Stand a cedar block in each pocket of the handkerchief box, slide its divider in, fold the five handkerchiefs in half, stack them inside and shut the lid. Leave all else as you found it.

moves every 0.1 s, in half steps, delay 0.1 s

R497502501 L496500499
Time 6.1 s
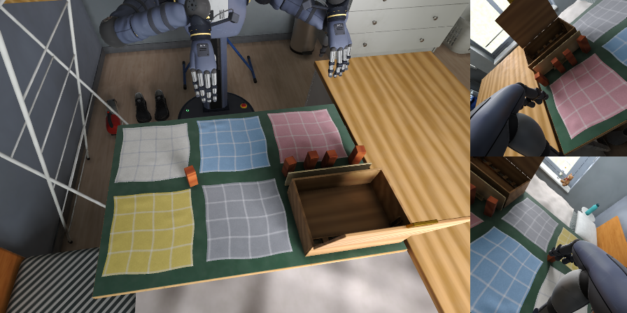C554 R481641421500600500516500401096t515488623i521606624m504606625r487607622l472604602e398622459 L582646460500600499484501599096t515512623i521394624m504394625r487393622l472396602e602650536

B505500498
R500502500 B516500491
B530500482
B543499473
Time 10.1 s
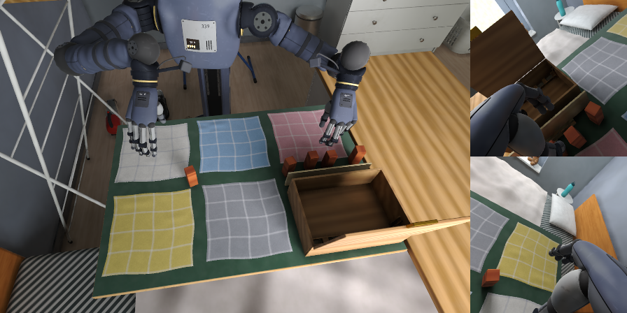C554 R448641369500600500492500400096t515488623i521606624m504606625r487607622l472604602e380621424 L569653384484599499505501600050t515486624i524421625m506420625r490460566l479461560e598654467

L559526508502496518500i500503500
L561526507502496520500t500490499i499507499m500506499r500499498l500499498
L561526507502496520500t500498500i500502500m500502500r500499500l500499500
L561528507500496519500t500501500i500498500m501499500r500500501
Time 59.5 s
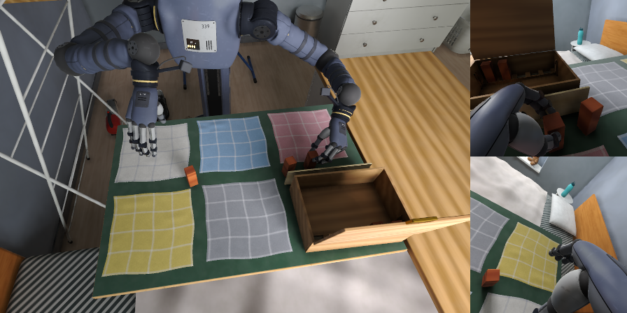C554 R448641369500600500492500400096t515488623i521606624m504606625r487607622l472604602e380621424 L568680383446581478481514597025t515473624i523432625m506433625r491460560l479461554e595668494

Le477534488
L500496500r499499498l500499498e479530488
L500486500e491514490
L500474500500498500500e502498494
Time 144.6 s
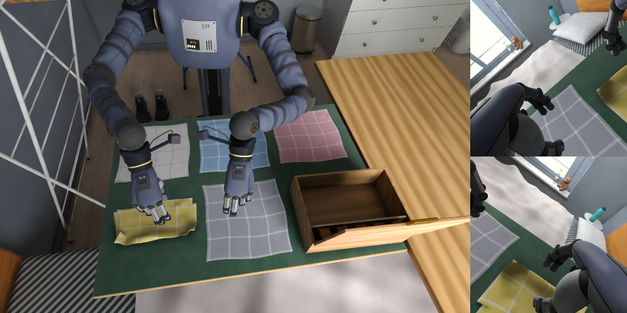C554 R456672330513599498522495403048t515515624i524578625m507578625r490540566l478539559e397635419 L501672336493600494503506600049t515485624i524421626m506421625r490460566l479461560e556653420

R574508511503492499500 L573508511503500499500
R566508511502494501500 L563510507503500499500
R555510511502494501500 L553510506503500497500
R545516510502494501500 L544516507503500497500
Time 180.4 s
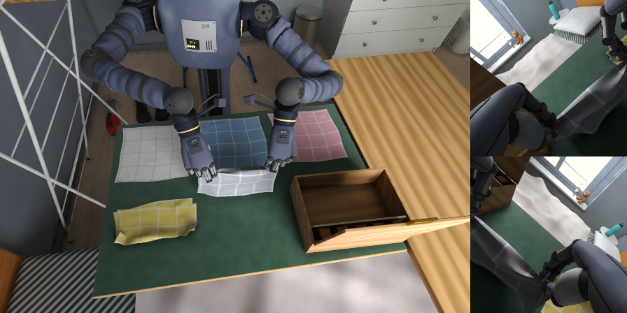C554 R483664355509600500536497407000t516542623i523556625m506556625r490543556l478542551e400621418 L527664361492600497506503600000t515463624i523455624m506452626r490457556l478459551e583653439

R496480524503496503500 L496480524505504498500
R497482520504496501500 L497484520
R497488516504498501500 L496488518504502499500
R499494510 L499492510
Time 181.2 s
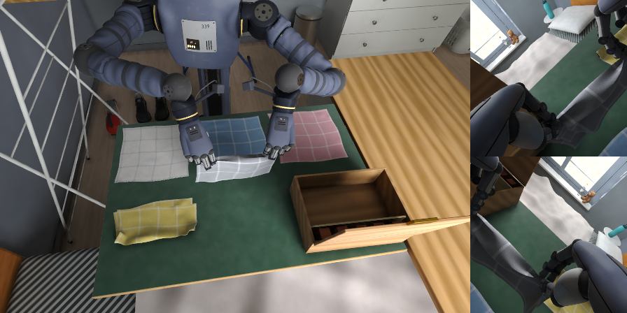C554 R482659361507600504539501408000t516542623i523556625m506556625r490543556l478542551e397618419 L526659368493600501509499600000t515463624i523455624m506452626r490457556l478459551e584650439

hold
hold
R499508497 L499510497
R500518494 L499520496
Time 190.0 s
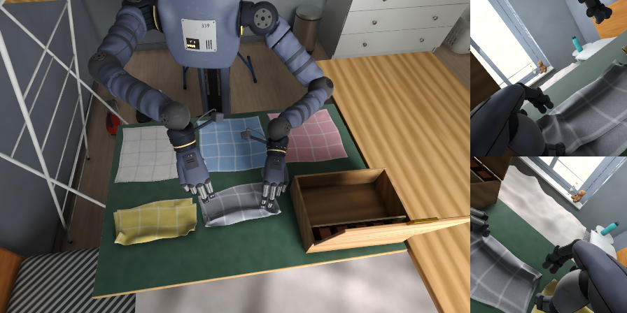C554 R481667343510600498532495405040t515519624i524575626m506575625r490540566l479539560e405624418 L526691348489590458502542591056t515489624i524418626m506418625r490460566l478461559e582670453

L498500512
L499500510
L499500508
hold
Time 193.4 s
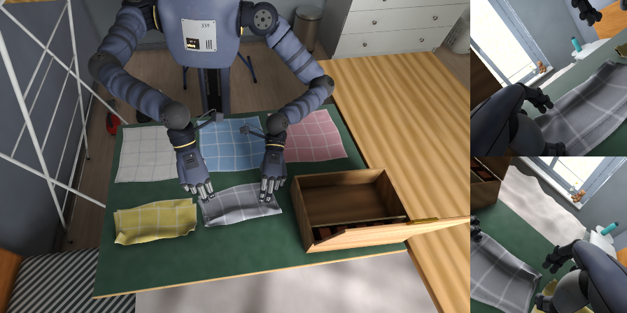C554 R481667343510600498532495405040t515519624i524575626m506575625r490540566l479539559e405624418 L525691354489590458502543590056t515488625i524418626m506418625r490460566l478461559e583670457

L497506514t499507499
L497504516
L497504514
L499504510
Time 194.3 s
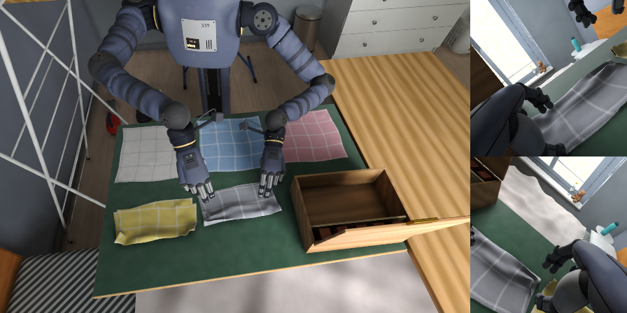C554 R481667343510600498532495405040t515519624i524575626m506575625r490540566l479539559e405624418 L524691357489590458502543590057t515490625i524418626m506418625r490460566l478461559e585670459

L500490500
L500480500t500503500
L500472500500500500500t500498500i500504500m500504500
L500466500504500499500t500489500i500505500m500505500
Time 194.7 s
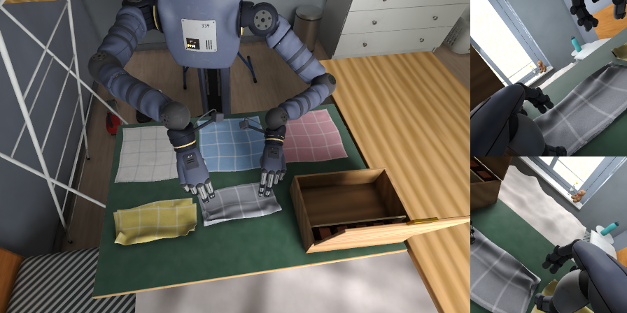C554 R481667343510600498532495405040t515519624i524575626m506575625r490540566l479539560e405624418 L525689357489590458502542591061t514494625i524418626m506418625r490460566l478461559e585670458

L501462498511500500500t500489500i500505500m500505500
L504458495518498498500t500490500i500505500m500505500
L505454493522498497500t501497499i500505499m500504499r500500499e497466454
L503454492524498498500t500499500i500503500m500502500r499500500
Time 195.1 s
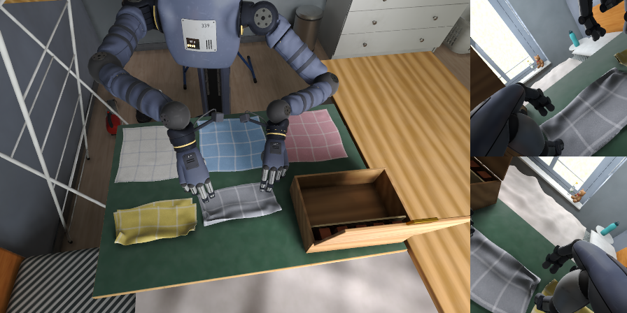C554 R481667343510600498532495405040t515519624i524575626m506575625r490540566l479539560e405624418 L525680357490594467501533594044t515483625i524424626m506424625r490460566l478461559e585666454

L505456493526498499500t500496499i500503499m500502499r500500499
L503462492524498498500t501489498i499505499m500505499r500500498l501500498
L502470494518500498500t500498500i500501500m500501500r501500500l501500500
L501484498511500500500t500502501i500497501m500499501r500500501
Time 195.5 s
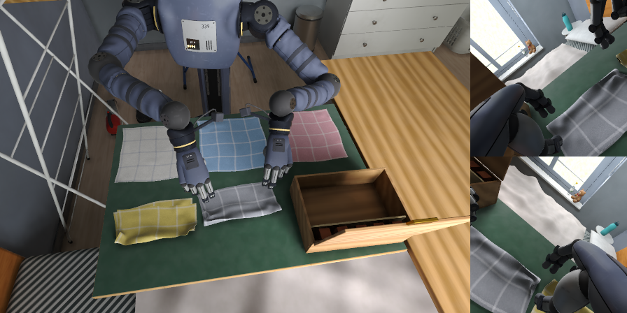C554 R481667343510600498532495405040t515519624i524575626m506575625r490540566l479539560e405624418 L526672356491598484500517599033t515476623i523429624m506428624r490460565l479461558e583659444

Lm500497501l500500502
Li500498500l500500501
hold
R497500501t500496500i500504500m500504500 L498500499t500504500i500497500m500497500
R483500505t500487500i500512500m500512500 L491500497498500499500t500509500i500492500m500492500
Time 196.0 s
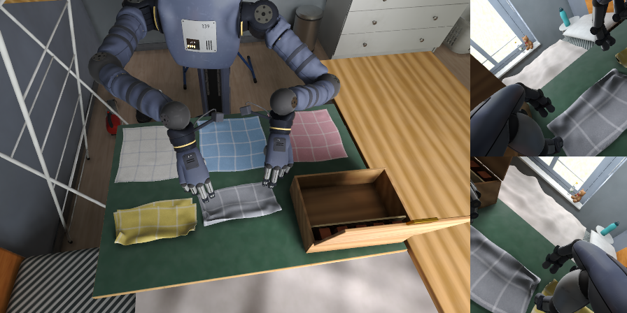C554 R481667343510600498532495405040t515519624i524575626m506575625r490540566l479539560e405624418 L526671356491599487501513599040t515480625i524426625m506426625r490460566l479461560e582658441

R468500508501502498500t500487500i500512500m500512500 L479502495t500508500
R452500509 L469504491496500501500
R446500509503502499500 L462504489
R441500511 L460502488496500501500
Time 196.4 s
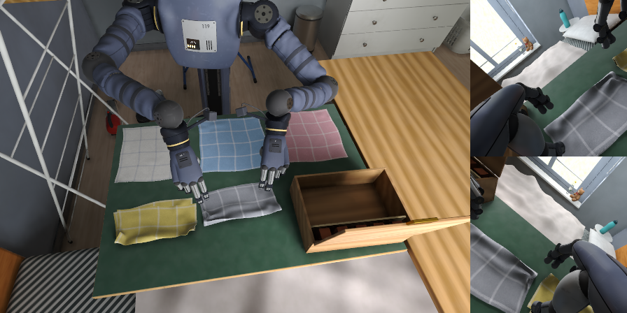C554 R475667344510599498531495405064t515507624i524586626m506587625r490540566l479539559e399624418 L522671355491598485501515599055t515488625i524418625m506418625r490460566l479461560e579659439

R437500511500502500500i500501500 L458502487
R430500513500504500500 L453504488496502501500
R425500514501504498500 L450504486494502500500
R423500515503504499500 L448506484
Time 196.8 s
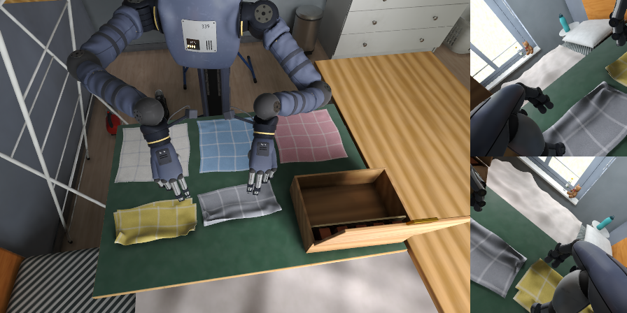C554 R462667347511599498529495405067t515506624i524588626m506587625r490540566l479539559e386625422 L513672352491598483501518598056t515488625i524418625m506418625r490460566l479461560e573661435

R421498514 L447504483496500501500
R420498516501504498500 L447504483493500502500
R419500518501504498500 L444506484493500502500
R419500518 L444506484494500500500
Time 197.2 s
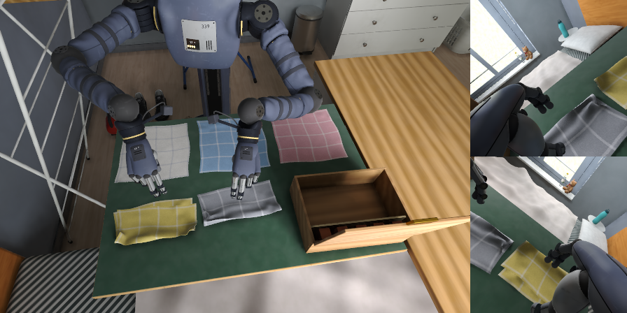C554 R445667350512599499527496404067t515506624i524588626m506587625r490540566l479539560e372625428 L502673348490597479501521598056t515488625i524418625m506418625r490460566l479461560e564664430

R420498516502502501500 L444506484494502500500e461502480
R422500517503504499500 L447506483493502502500e464502483
R428500519 L447508483493500502500e461504484
R431500520500502500500 L448510486494500500500
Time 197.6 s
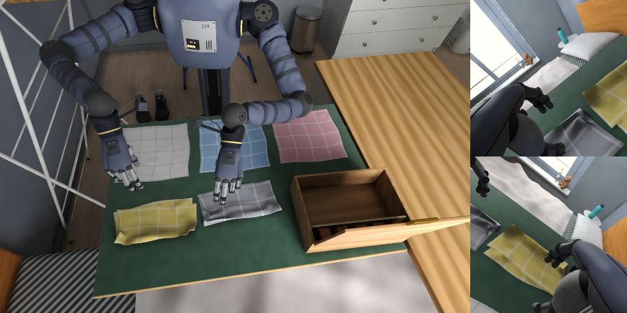C554 R428667353512599499525496403067t515506624i524588626m506587625r490540566l479539560e360626436 L490674344490596475502526597056t515488625i524418625m506418625r490460566l479461560e556665426

R436500520502502501500 L450508486494500500500
R440500519 L452508487494500500500
R446500521501502498500 L453510488493500502500
R454500522501502498500 L457510489493500502500
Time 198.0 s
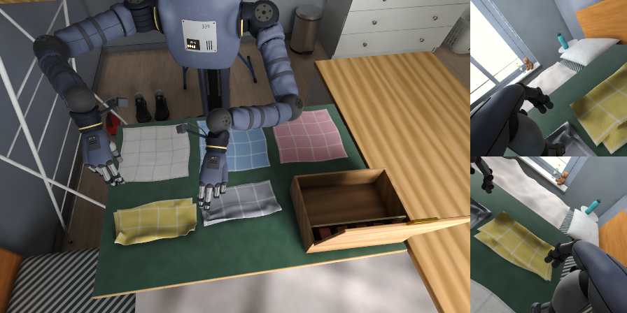C554 R415667357512599500523497403067t515506624i524588626m506587625r490540566l479539559e352626444 L480676341490595470502530595056t515488625i524418625m506418625r490460566l479461560e547666423

R463500521 L463512491494500500500
R469500521 L465516492492500499500
R473504522502500501500 L465522492491500501500
R477506524 L465528492491502501500
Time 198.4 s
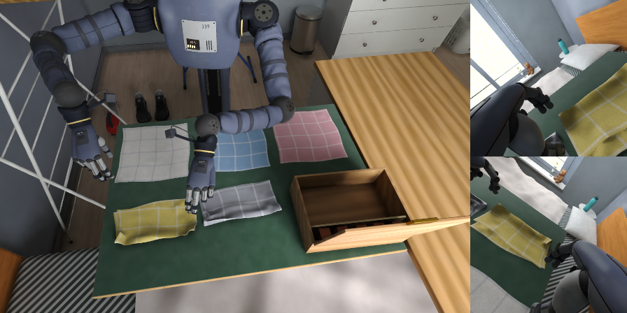C554 R406667361513599500522497403067t515506624i524588626m506587625r490540566l479539559e346627450 L472679338489593466502535594056t515488625i524418625m506418625r490460566l479461560e541668422

R481510525 L468532493489500500500
R484510522 L476534496491500501500
R487510519 L484532498494500500500
R491508514 L492528499
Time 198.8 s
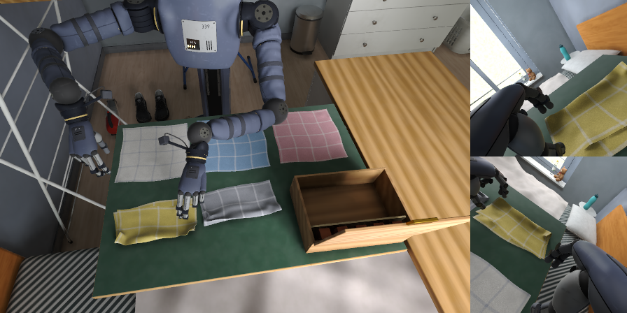C554 R402669366513599500522498403067t515506624i524588626m506587625r490540566l479539560e343627455 L465686336489591460502541591056t515488625i524418625m506418625r490460566l479461560e536671424

R494506511 L496524499
R495506509 L498518499
R495504507 L499516502e504500501
hold
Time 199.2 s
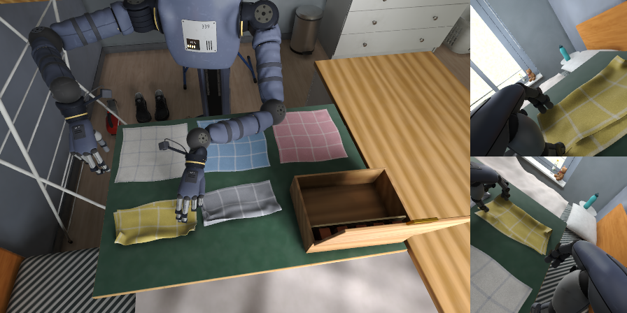C554 R401670369513599500522498403067t515506624i524588626m506587625r490540566l479539560e341628457 L464691336489590458502542591056t515488625i524418625m506418625r490460566l479461560e535674425

hold
R500502500
Lt500502500
hold
L497504501
L496504505t500503500
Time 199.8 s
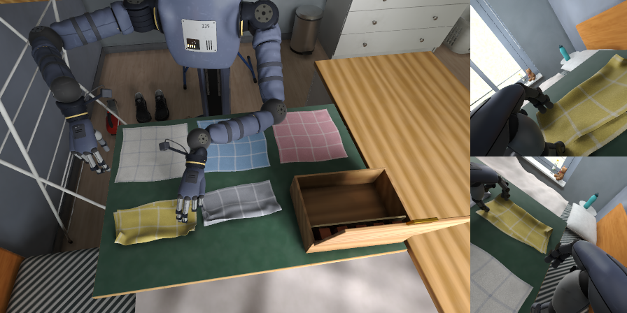C554 R401671369513599500522498403067t515506624i524588626m506587625r490540566l479539560e341628458 L464691336489590458502542591055t515487624i524418625m506418625r490460566l479461560e535673425

L493504508
L492504510t500504500
L492504512
L492504510t500505500
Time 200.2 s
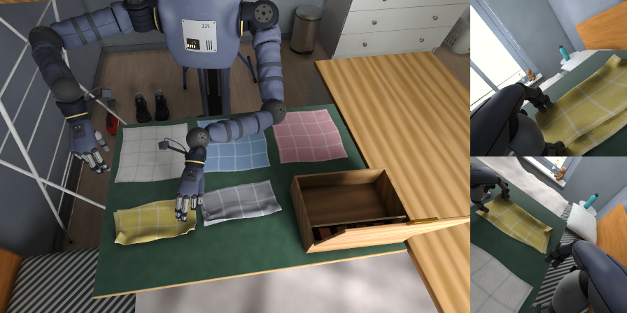C554 R401671369513599500522498403067t515506624i524588626m506587625r490540566l479539559e341628458 L463692337489590458502542591054t515487624i524418625m506418625r490460566l479461560e535674425

L492504510
hold
L496504505t501506500
hold
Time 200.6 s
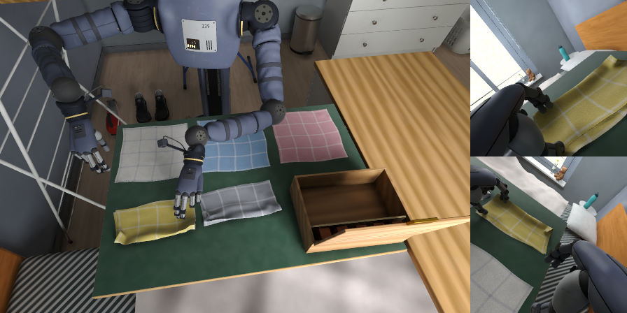C554 R401670369513599500522498403067t515506624i524588626m506587625r490540566l479539560e341628458 L462692339489590458502542591054t514487624i524418625m506418625r490460566l479461560e535674426

hold
Lt501506500
L498502499t501507500
L498496499
L498488499
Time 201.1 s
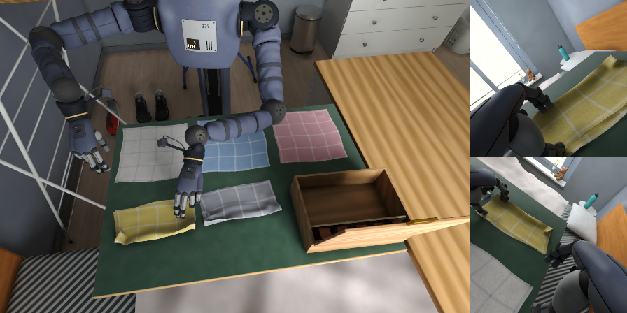C554 R401670369513599500522498403067t515506624i524588626m506587625r490540566l479539559e341628458 L462691339489590458502542591056t515489624i524418625m506418625r490460566l479461560e535674426

L500480500t501504500
L499472502t500504500i500494500m500495500
L498468506504500499500t500501500m500494500
L495466509508498501500t499500500m500495500
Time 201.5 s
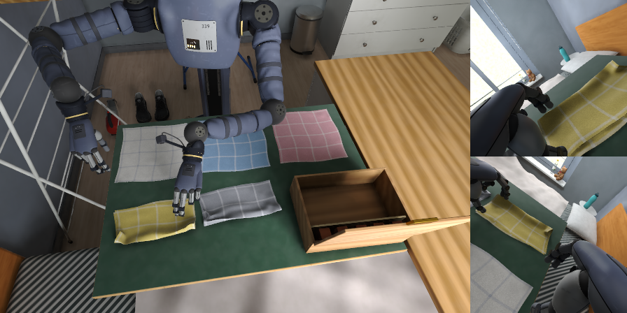C554 R401671369513599501522498403067t515506624i524588626m506587625r490540566l479539560e341628458 L462687340489590459502542591065t516495624i524415625m507415625r490460566l479461560e535673425

L491460514515498501500
L488458521521498501500
L487458525523498500500
L489460526523498500500e480468478
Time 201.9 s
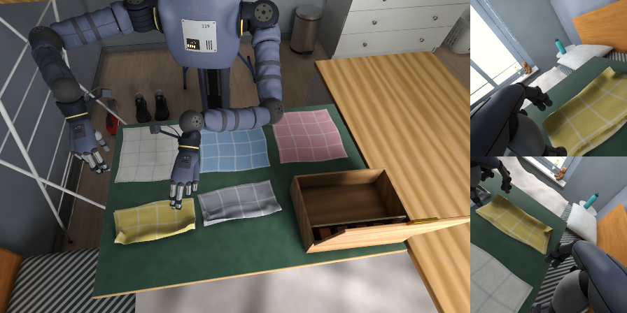C554 R401671369513599500522498403067t515506624i524588626m506587625r490540566l479539560e341628458 L460679344488595470500531595068t515495624i524412625m507412625r490460566l479461560e532669422

L490466522521498501500
L491474518516498502500
L494486511
L497494503503500499500
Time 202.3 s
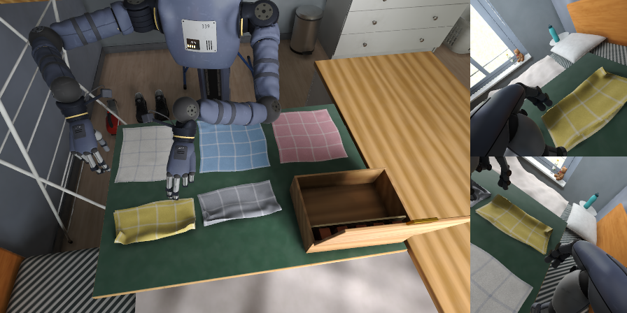C554 R401671369513599500522498403067t515506624i524588626m506587625r490540566l479539560e341628458 L458672349488598482499518598068t515495624i524412625m507412625r490460566l479461560e528664418

hold
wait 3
L498502499
L497502497
hold
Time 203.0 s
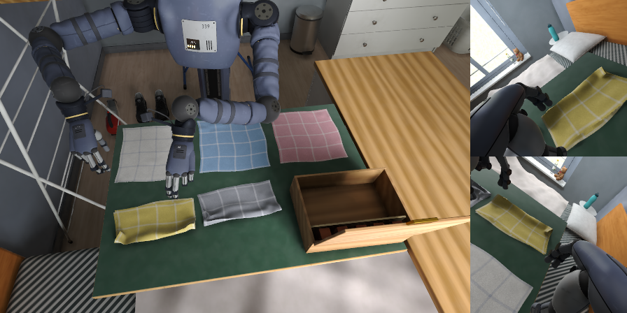C554 R401671369513599500522498403067t515506624i524588626m506587625r490540566l479539560e341628458 L458672349488598483499517598068t515495624i524412625m507412625r490460566l479461560e528663418

hold
hold
B496500500
B484500500
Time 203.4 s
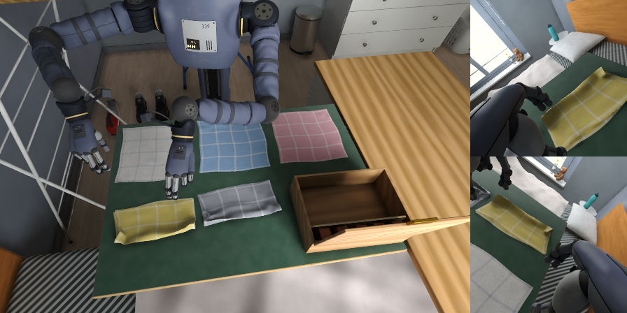C554 R401671369513599501522498403067t515506624i524588626m506587625r490540566l479539560e341628458 L458672348488598483499517598068t515495624i524412625m507412625r490460566l479461560e527663418

B468500500
B454500501
L501490515 B447500501
B448500501
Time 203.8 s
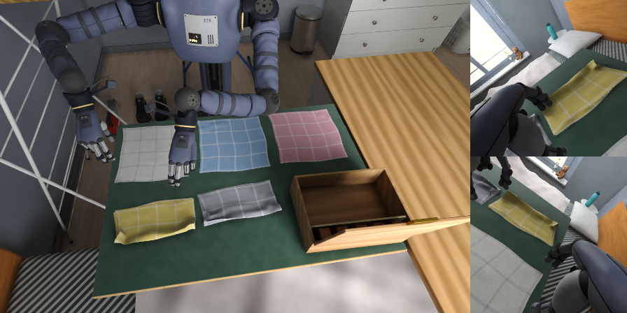C554 R401671383513599501522498403067t515506624i524588626m506587625r490540566l479539560e342628470 L459673362488598483499517599068t515495624i524412625m507412625r490460566l479461560e528663429

B456500501
B471500501
B487500501
hold
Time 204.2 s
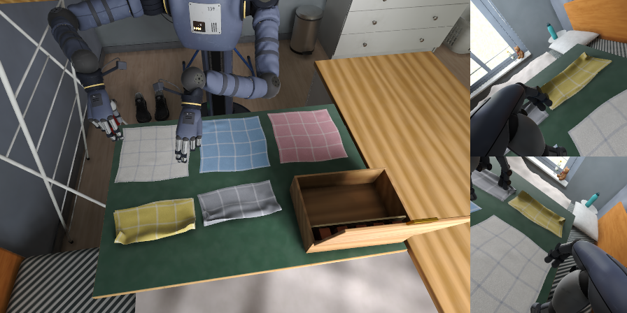C554 R403670401513599500522497403067t515506624i524588626m506587625r490540566l479539560e344628488 L461672380488598482499518598068t515495624i524412625m507412625r490460566l479461560e530664448

hold
hold
hold
hold
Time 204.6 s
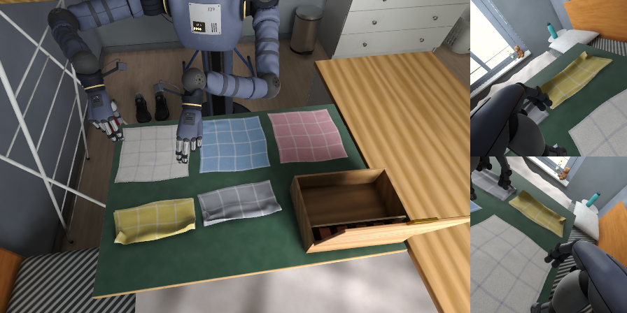C554 R404671400513599501523498403067t515506624i524588626m506587625r490540566l479539560e344628488 L461672379488598483499517598068t515495624i524412625m507412625r490460566l479461560e530663449

hold
R499506497 L493504514503500499500 B500500500
R499512496500498500500 L486510527504500499500
R500520494 L480516539506500500500
R501524492499498502500 L478518545509498499500
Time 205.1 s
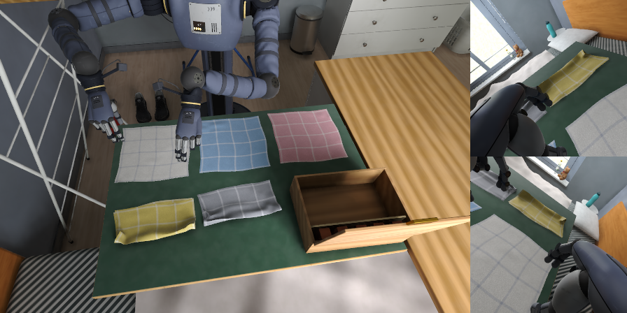C554 R404672400513599500523498403067t515506624i524588626m506587625r490540566l479539560e344628488 L460673382488598484499516599068t515495624i524412625m507412625r490460566l479461560e529664449

R501526492499496502500 L476520551511498498500
R501524492 L473520552511498498500
R499524491500498500500 L474520550511500500500
R499522491499498502500 L477520547509500499500e493502502
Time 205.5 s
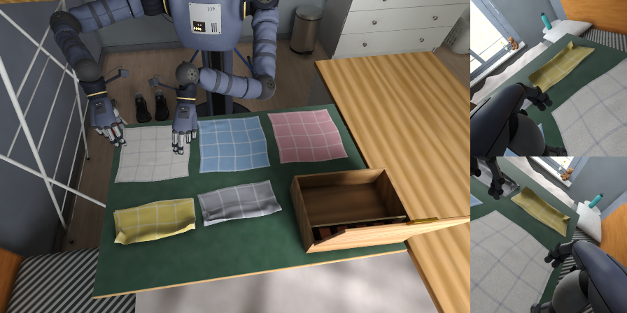C554 R404677398512599501525498403067t515506624i524588626m506587625r490540566l479539560e345630487 L455677393489599491498509600068t515495624i524412625m507412625r490460566l479461560e526668451

R499520491 L480518539509500499500e503488492
R500514494500498500500 L486512529507498498500e506482489
L492506516e503488492
L496500505502500501500
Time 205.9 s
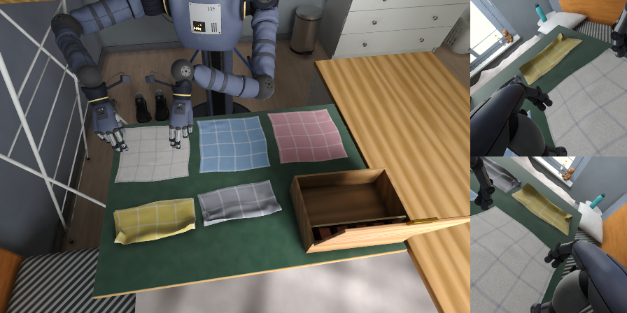C554 R404681396511599501527498404067t515506624i524588626m506587625r490540566l479539560e346632486 L451681402490599497497503600068t515495624i524412625m507412625r490460566l479461560e525667450

R498502499
hold
R498504499 L499504497
R501512498 L499512497
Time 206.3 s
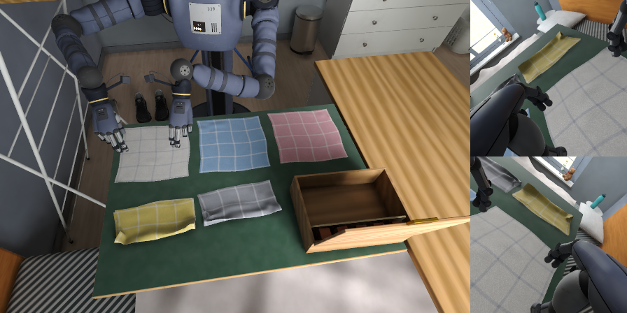C554 R404681396511599501527498404067t515506624i524588626m506587625r490540566l479539560e346632485 L450681402489599498497502600068t515495624i524412625m507412625r490460566l479461560e526666450

R501522498 L499522497
R503532497 L498532495
R503538497 L496538492
R501538498 L498538493
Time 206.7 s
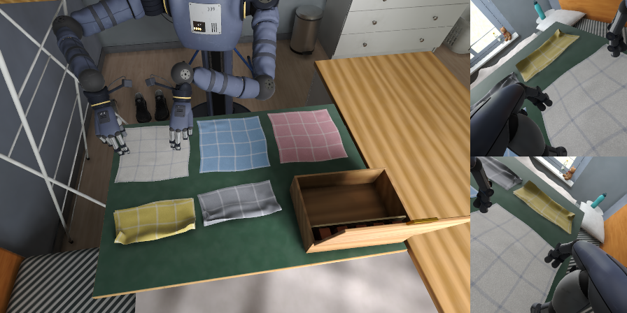C554 R405685396511599501527498404067t515506624i524588626m506587625r490540566l479539560e347633485 L450685402489599498497502600068t515495624i524412625m507412625r490460566l479461560e526668451

R501534498 L499534496
R501530498 L499530497
R500526500 L498526499
R498522499 L498522499
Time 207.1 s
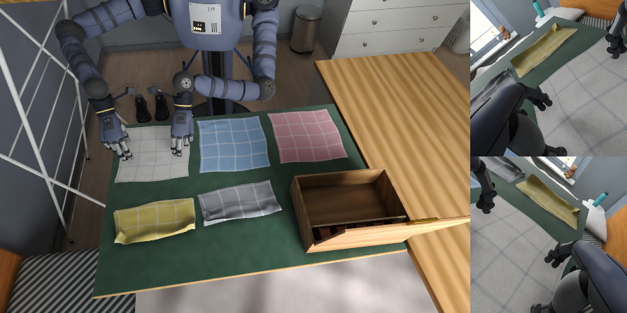C554 R405692395511599501527498404067t515506624i524588626m506587625r490540566l479539560e348636484 L450692401489599498497502600068t515495624i524412625m507412625r490460566l479461560e527671453

R498518499 L498516499
hold
L500506500
hold
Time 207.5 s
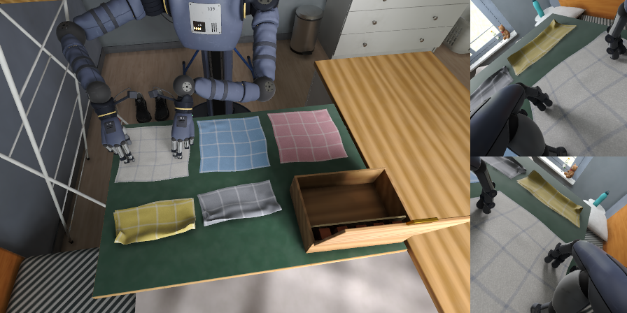C554 R405695395511599500527498404067t514506624i524588626m506587625r490540566l479539560e348637484 L450695401489599498497502600068t515495624i524412625m507412625r490460566l479461560e527672454

Rt501500500m501501500 Lt500499500
hold
R498506499 L498506499
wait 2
R497508501t501503501i500497500m500498501 Lt500498500i500501500
Rt501509500i499498500m499497500 Lt501490500i500504500m500504500r500500499l500500499
Rt501517500i499494500m499493500r500500497l500500498 Lt501482499i500508500m500508499r500500497l500500497
Rt501523498i499492500m499489499l501500497 Lt501476499i499511500m500511499l501500497
R498508499t501523497i500491499m500489498r500500497 Lt501477498i499510500m500510499r500500497
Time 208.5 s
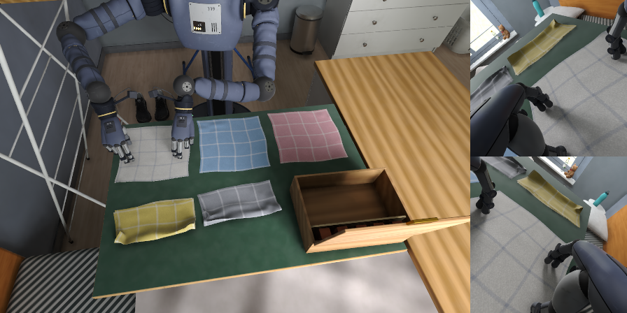C554 R405695395511599501527498404063t515508624i523585626m506586625r490540565l479539559e348637484 L450695401489599498497502600061t515492624i524416625m506415625r490460565l479461558e527672454

Rt501521497i500491499m500490498r500500497l501501497 L499508496498500499500t501481497i499510499m500509499r500500497l501499498
Ri500492499m500492499r500500497 Lt499507501i501498500m500499501r500500502l500500502
R498506499500500500500t500501500i500496499l500500498 Lt499513501r500500502
R497508501t499485503i501503501m500501502r500501504l500499504 Li501497500m500498501l500501504
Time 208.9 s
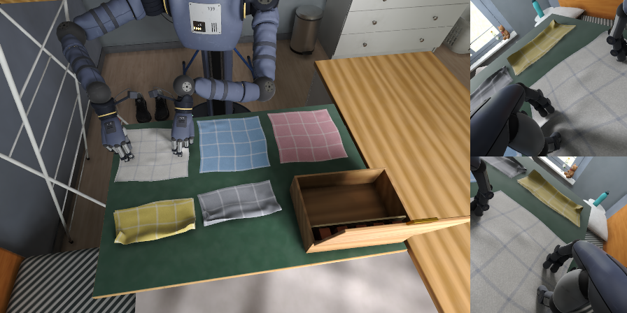C554 R405696395511599500527497404027t516532622i523574625m506575624r490540561l479540555e348638484 L450695401489599497497503600033t516474623i523427625m506426624r490460562l479460556e527672454

R497508501500500500500m500503502 Lt498513501r500500502l500500502
Rt499489502i500501501m500502502 L499508504t499506501i500504500m500503500
R497510503t499489502m501502502r500500502 Lt499496500i500502500
Rt499493502i500496500m501499502 Lt500488499i499505500m500506499r500500497l500500497
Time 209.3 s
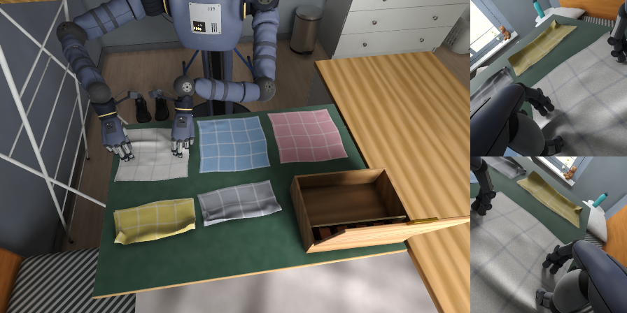C554 R405695395511599499527496404033t516527623i524576626m506573625r490541565l479539559e348638484 L450695400489599497497503600041t516479624i524424625m506424625r490460566l479461560e527672454

Rt499501500m500499500 L499510502t501481496i499508499m500509498l501500497
Rt500508499i500495499m500496499r500500498l500501498 Lt501481496i499509499
R497510503t500516496i499492498m500491497r500500497l501500497 L499508496498500499500t501482495i500508498m499507498r500500497l501499497
R497510501t501517495i499492498m500490497 Lt500490498i500506499m499505499
